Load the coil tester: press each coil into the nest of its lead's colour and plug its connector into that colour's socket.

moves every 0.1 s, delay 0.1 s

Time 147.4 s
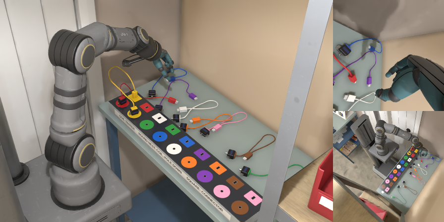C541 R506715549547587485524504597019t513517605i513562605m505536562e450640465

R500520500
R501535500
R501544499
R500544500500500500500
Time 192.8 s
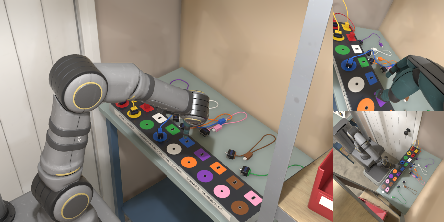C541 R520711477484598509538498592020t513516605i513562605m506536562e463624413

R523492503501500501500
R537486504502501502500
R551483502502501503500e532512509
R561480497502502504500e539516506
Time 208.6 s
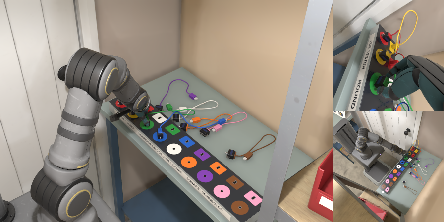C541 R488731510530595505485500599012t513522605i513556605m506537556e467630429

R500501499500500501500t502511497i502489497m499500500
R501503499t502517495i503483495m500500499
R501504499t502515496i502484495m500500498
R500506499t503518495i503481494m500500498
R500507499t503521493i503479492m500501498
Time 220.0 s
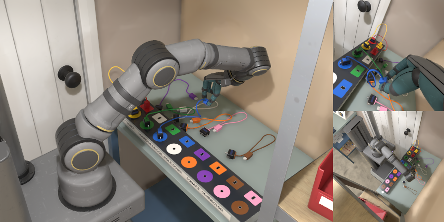C541 R533708506474595482443500582001t513530605i513549606m506538553e497643456

R479506476486497519500
R480511478486497519500
R481516479486497518500
R483527482486497518500
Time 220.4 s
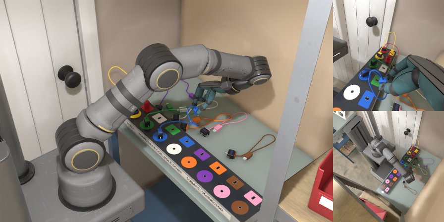C541 R525710497456583467441501581001t513530605i513549606m506538553e499645457

R486536485488498516500
R491539490491498512500
R494536494495499507500
R497525497
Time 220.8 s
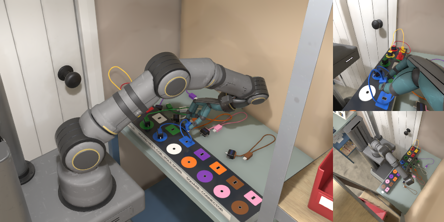C541 R520721492444570455438501579001t513530605i513549606m506538553e504653460

R499513498499500501500
hold
hold
R500500500
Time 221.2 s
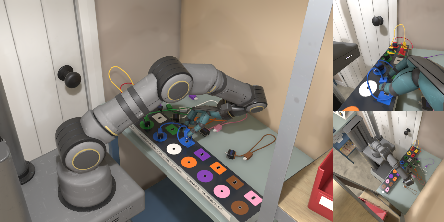C541 R520726492443568454438501579001t513530605i513549606m506538553e506656461

hold
R500502500500502500500e501499495
R500506499500506500500
R500509498500508500500
R500510499500507499500
R500509499500505499500
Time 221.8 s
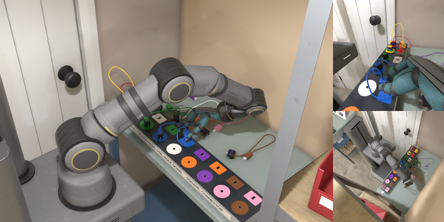C541 R520728492440568457442501582001t513530605i513549606m506538553e506656460

R500507500
R500504499500501500500
R499502499
R498502498
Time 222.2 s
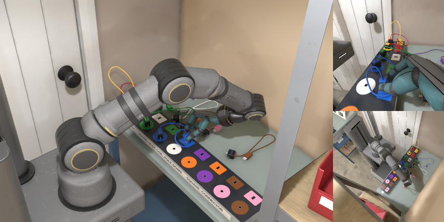C541 R520730492439568460446501584001t513530605i513549606m506538553e507657459

R498501498
hold
R501501500
R502500501502499498500
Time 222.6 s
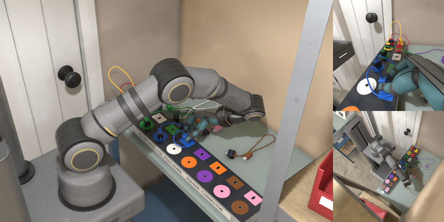C541 R519730491439568459446501584001t513530605i513549606m506538553e507656459

R503500501506498493500
R502500501509496489500e490484500
R502500501511495486500
R501500501512495486500
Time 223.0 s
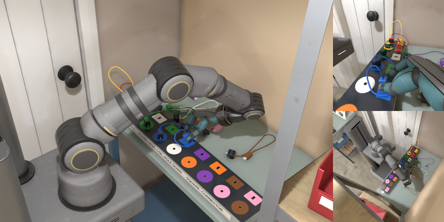C541 R520730492444574462444500583001t514530605i513549606m506538553e505654459

R501500500513496485500
R500500499513497486500
R499500499513497486500
R499500499511498488500
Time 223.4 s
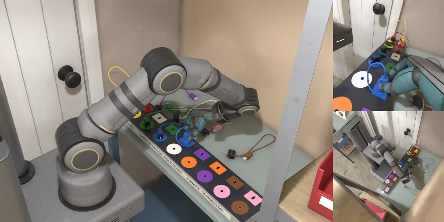C541 R520731492459586471440498580001t514530605i513549606m506538553e501647457

Rt499512496i502488496
R500500499503499496500
hold
hold
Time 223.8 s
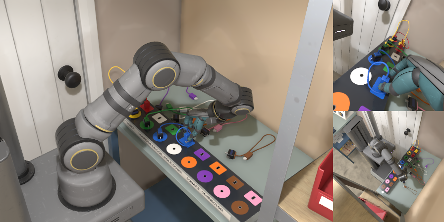C541 R520731492468592479439497579001t513530605i513549606m506538553e498642455

hold
R501502500501501500500t499517494i503482493
R502504499503503500500t500522491i504477490
R502505498504504500500t500523490i504477489
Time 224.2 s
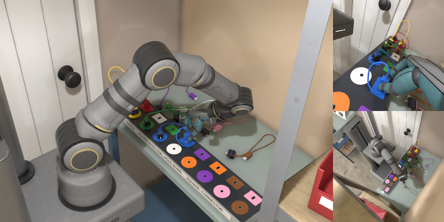C541 R520731492469593480439497579000t513530605i513549606m506538553e498642455

hold
hold
hold
hold
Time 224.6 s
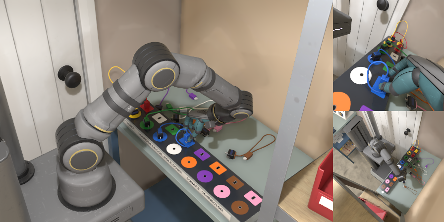C541 R520731492468593484441494581000t513531605i515549606m506538553e498642453

R501503501498502500500
R502504501495505501500
R502505501494507502500
R503507501
R503508500
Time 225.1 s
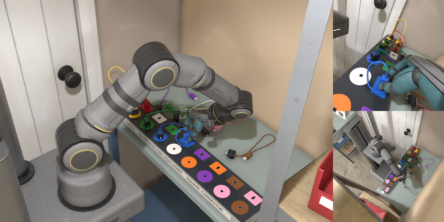C541 R520731492466592481445497583000t513531605i515549606m506538553e498642454

hold
R502507500t502522490
hold
hold
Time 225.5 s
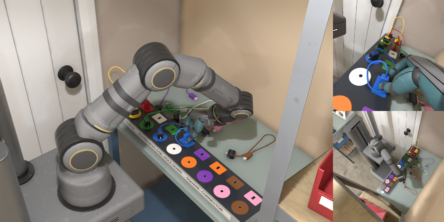C541 R521732492465592481447497584000t514532604i515549606m506538553e498643454

hold
hold
R501505499
R501506499501502499500
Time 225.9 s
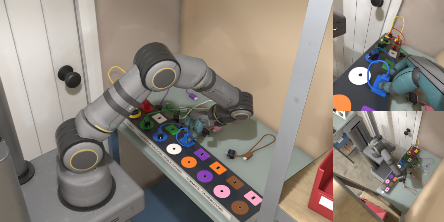C541 R521732492465592481447497585000t514532604i515549606m506538553e498643454

R501508498501503498500
hold
hold
hold
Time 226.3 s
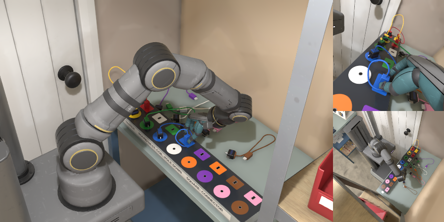C541 R521733492466592483449497586000t514532604i515550606m506538553e498642454

hold
R501503499t500513495i501485494
R501502500t500502499i500497499
R501501500t500499500i500501500
R500500500t500498500i500501500
R500499500t500498500i500501500
Rt500497500i500502500
Rt499492500i499506499m500499503
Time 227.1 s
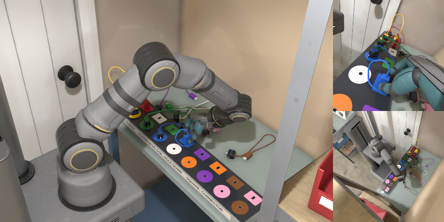C541 R521733492466593482449498586003t514530604i515553606m506538553e498642454

Rt499487500i499511499m500499506
Ri498509499m500499506
Rm500500505
Rt499496500i499501500m500500504
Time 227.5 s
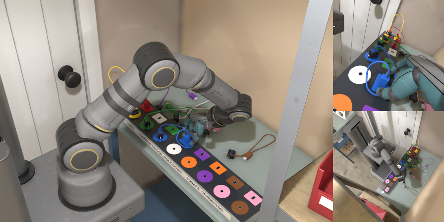C541 R521733492466593482449498586018t513518604i514562605m506536559e498642454

hold
Rt500499500
R501497500
R503488502
R505475505501499500500
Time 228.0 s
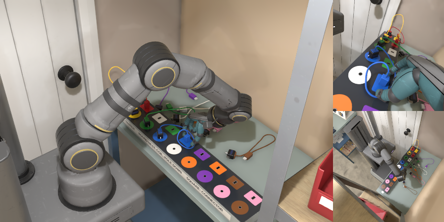C541 R521733492466593482449498586020t513516604i513562605m506536562e498642454

R505462511503495499500
R505454516505492498500
R503456521508487497500
R501463524510484497500
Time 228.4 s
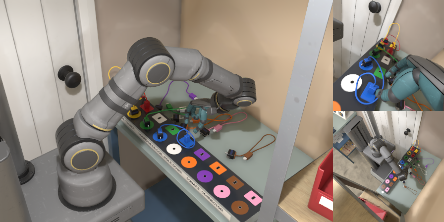C541 R523721496469594484444495583020t513516604i513562605m506536562e495639454

R500473527511481497500
R499479529512481496500
R498484531512481496500
R498488532512481496500
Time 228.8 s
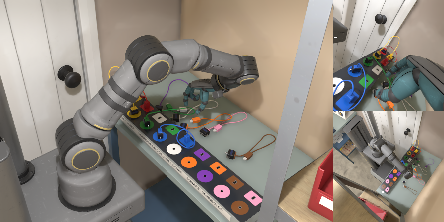C541 R523711505476596490428489568020t513516604i513562605m506536562e494639456

R498492534512481496500
R498495534513480496500
R497498534513481496500
R497501534513481495500
